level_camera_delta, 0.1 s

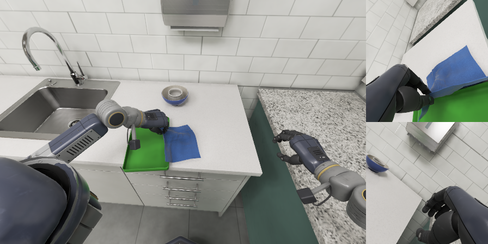R 319 436 291, -9 81 58, -13 -59 80, 31, tips 15 24 125, 21 70 125, 4 70 125, -12 71 122, -28 73 109. L -89 496 408, 2 96 27, -91 13 -39, 0, tips 15 -44 125, 16 -58 127, 6 -45 63, -10 -43 56, -22 -42 51. Camera 1497, 0 73 68, 100 0 0

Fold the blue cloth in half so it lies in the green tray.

R500500500500500500499t500500500i500501500m500500500r500501500l500500500 L468503511500509500500t503479492i504522491m500500500r499500500l500500500
